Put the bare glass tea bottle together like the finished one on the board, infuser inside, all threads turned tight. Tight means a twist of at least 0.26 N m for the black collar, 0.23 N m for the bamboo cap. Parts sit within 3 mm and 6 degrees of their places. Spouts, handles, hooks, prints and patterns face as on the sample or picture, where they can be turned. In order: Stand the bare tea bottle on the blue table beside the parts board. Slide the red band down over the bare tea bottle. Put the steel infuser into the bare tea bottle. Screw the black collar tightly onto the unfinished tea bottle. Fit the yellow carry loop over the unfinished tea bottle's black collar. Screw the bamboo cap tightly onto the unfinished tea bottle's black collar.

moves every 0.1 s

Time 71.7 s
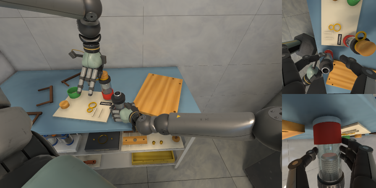C543 R474625361444542572422501438054t500463644i523539646m500535647r477533646e581558289 L449585368487599494515508599050t500537635i523397629m500469631r477397629e414492314

L485508503499455502500t500498496e502507509
L484512503499459502500t500499497e501507509
L482516503499463502500t500499500m500501500e498510509
L483521503499468501500t500498502i500502502m500506498r500503502e492517511
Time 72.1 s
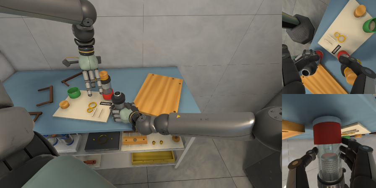C543 R474625361444542572422501438054t500463644i523539646m500535647r477533646e580557289 L441591370491598484449509585047t500534630i523397629m500469631r477397629e414495317

L485526503499472500500t500501501i500501500m500500499r500501500e492517510
L487528502499475500500t500499499m500499500e495514510
L489529501499476501500r500498499
L491530501499476501500r500499500
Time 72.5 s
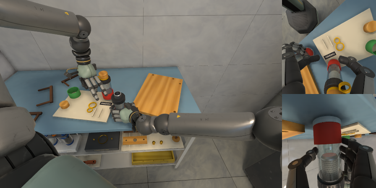C543 R474625361444542571422501438054t500463644i523539646m500535647r477533646e581558289 L435605371497598480420510559045t500533630i523402633m500470630r477397629e409502320

L491530501499477500500i500498498r500499500
L491530501499477500500
L491530501499476499500i500495496
L491529501500476499500
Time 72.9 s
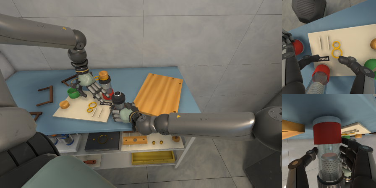C543 R474625361444542571422501438054t500463644i523539646m500535647r477533646e581558289 L432618372505598479404511527045t500533629i523402633m500470630r477397629e403513323

L490529500499477500500
L491529500499477500500
L492529501500477499500
L492524500500481499500
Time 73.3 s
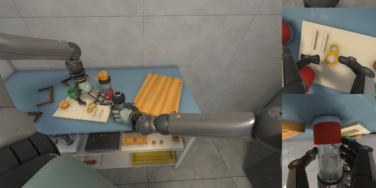C543 R474625361444542571422501438054t500463644i523539646m500535647r477533646e581558289 L428630373512597480401512496045t500533629i523399630m500470630r477397629e397524323

L494518500500485499500
L498508499500492500500
hold
hold
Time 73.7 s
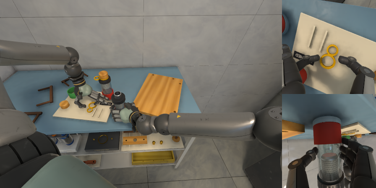C543 R474625361444542571422501438054t500463644i523539646m500535647r477533646e581558289 L427635373515597481402512482045t500533629i523398630m500470630r477397629e394529323

L500499499
hold
hold
Lm500501500
L499500498500503500500t500501500
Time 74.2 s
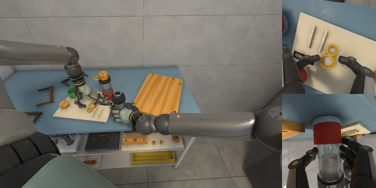C543 R474625361444542572422501438054t500463644i523539646m500535647r477533646e581558289 L427635373515597481402512483045t500533629i523398630m500470630r477397629e394528323

L499503498500507500500t500499500i500501500m500504499r500502501
L499504498500506500500t500500499i500499499m500501500r500501500
L500504498t500501500
L500504498t500498499i500498498m500503499r500498498
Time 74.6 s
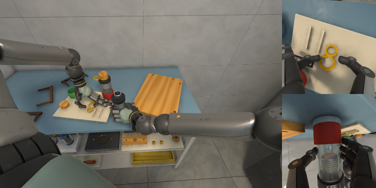C543 R474625361444542571422501438054t500463644i523539646m500535647r477533646e581558289 L426637373514597480401512490043t500533629i523401632m500472630r477401632e396528324

L500503498t500498500i500496497m500499501r500498498
L500503498
L500502498m500498501
L500502499i500499499r500498498
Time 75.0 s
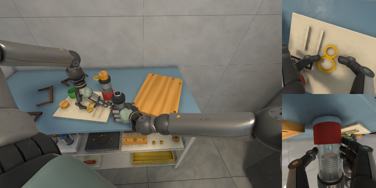C543 R474625361444542571422501438054t500463644i523539646m500535647r477533646e581558289 L426639373514597480401512490042t500531629i523398630m500471631r477403634e396529325

L501502499
L500499498
hold
hold
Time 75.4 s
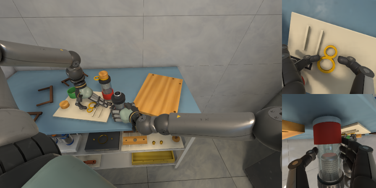C543 R474625361444542571422501438054t500463644i523539646m500535647r477533646e581558289 L426640373514597480401512490042t500531629i523397629m500471631r477404635e396529325

L501498499
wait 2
Lt500499500m500501500r500493494
Lt500495500m500504500
Lt500492500m500508500
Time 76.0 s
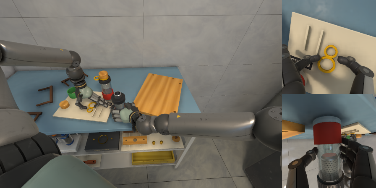C543 R474625361444542572422501438054t500463644i523539646m500535647r477533646e581558289 L426639373514597480401512490040t500530629i523397629m500472631r477402633e396529325

Lt500489500m500511500
Lt500490500m500512500
Lt500492500m500505500
Lt500493500m500505500
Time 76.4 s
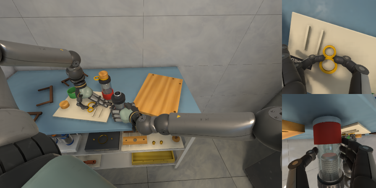C543 R474625361444542571422501438054t500463644i523539646m500535647r477533646e581558289 L426639373514597480401512490021t500521630i523397629m500482631r477399631e396529325

Lt500504499m500503498
Lt500503497i500504503m500507496r500501500
Lt500502497i500506505m500509495r500504503
Lt500498498i500506505m500508497r500506505
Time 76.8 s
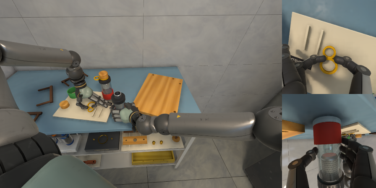C543 R474625361444542571422501438054t500463644i523539646m500535647r477533646e581558289 L426639373514597480401512490017t500522628i523400632m500487628r477403634e396529325

L500497498t500496499i500506505m500506499r500506504
L500495498t500495499i500506505m500505499r500504503
L501495498t500498501i500494495m500496503r500491492
Lt500496501r500489491
